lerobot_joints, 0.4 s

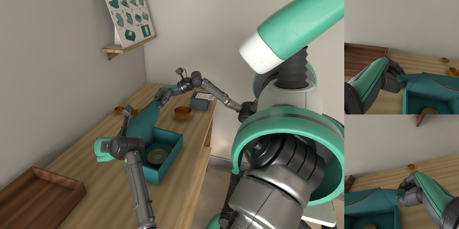R joints 23 31 -7 125 34 -73 66, 546 -158 177, 29 65 -70, 92 -39 1, 6, tips 15 35 125, 21 57 125, 4 56 126, -13 59 121, -27 58 109. L joints 36 58 -30 124 42 -56 88, 547 154 173, 26 -65 -71, -93 -38 0, 9, tips 15 -34 124, 21 -61 125, 4 -55 125, -13 -59 122, -28 -57 109. Torso joints 216. Base. Camera 129 546 628, 37 -77 -52, -90 -43 -1
{"right_j1.pos": 22.7, "right_j2.pos": 30.9, "right_j3.pos": -7.1, "right_j4.pos": 125.0, "right_j5.pos": 34.0, "right_j6.pos": -72.5, "right_j7.pos": 66.2, "right_grip.pos": 7, "right_thumb_x.pos": 15.2, "right_thumb_y.pos": 35.4, "right_thumb_z.pos": 124.5, "right_index_x.pos": 21.2, "right_index_y.pos": 57.4, "right_index_z.pos": 125.4, "right_middle_x.pos": 3.6, "right_middle_y.pos": 56.0, "right_middle_z.pos": 125.8, "right_ring_x.pos": -12.8, "right_ring_y.pos": 59.2, "right_ring_z.pos": 121.3, "right_little_x.pos": -27.2, "right_little_y.pos": 58.1, "right_little_z.pos": 109.0, "left_j1.pos": 36.4, "left_j2.pos": 58.3, "left_j3.pos": -29.6, "left_j4.pos": 124.0, "left_j5.pos": 42.3, "left_j6.pos": -56.4, "left_j7.pos": 88.0, "left_grip.pos": 9, "left_thumb_x.pos": 15.2, "left_thumb_y.pos": -33.9, "left_thumb_z.pos": 124.3, "left_index_x.pos": 21.0, "left_index_y.pos": -61.0, "left_index_z.pos": 125.0, "left_middle_x.pos": 4.1, "left_middle_y.pos": -54.8, "left_middle_z.pos": 125.4, "left_ring_x.pos": -12.6, "left_ring_y.pos": -59.2, "left_ring_z.pos": 121.9, "left_little_x.pos": -27.8, "left_little_y.pos": -56.7, "left_little_z.pos": 109.2, "t1.pos": 216.5, "forward.pos": 0.0, "left.pos": 0.0, "turn_left.pos": 0.0}

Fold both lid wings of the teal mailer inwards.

{"right_j1.pos": 21.8, "right_j2.pos": 29.1, "right_j3.pos": -8.8, "right_j4.pos": 127.8, "right_j5.pos": 26.1, "right_j6.pos": -74.9, "right_j7.pos": 72.2, "right_grip.pos": 0, "right_thumb_x.pos": 15.8, "right_thumb_y.pos": 43.4, "right_thumb_z.pos": 122.9, "right_index_x.pos": 21.3, "right_index_y.pos": 52.4, "right_index_z.pos": 124.5, "right_middle_x.pos": 4.5, "right_middle_y.pos": 51.3, "right_middle_z.pos": 125.1, "right_ring_x.pos": -12.0, "right_ring_y.pos": 56.4, "right_ring_z.pos": 121.7, "right_little_x.pos": -27.2, "right_little_y.pos": 50.9, "right_little_z.pos": 109.1, "left_j1.pos": 35.6, "left_j2.pos": 56.1, "left_j3.pos": -29.9, "left_j4.pos": 126.7, "left_j5.pos": 34.6, "left_j6.pos": -61.6, "left_j7.pos": 95.4, "left_grip.pos": 7, "left_thumb_x.pos": 15.2, "left_thumb_y.pos": -32.9, "left_thumb_z.pos": 124.3, "left_index_x.pos": 21.0, "left_index_y.pos": -54.9, "left_index_z.pos": 125.0, "left_middle_x.pos": 4.1, "left_middle_y.pos": -54.1, "left_middle_z.pos": 124.8, "left_ring_x.pos": -12.5, "left_ring_y.pos": -60.0, "left_ring_z.pos": 121.7, "left_little_x.pos": -27.8, "left_little_y.pos": -53.3, "left_little_z.pos": 109.2, "t1.pos": 216.6, "forward.pos": 0.0, "left.pos": 0.2, "turn_left.pos": 0.0}
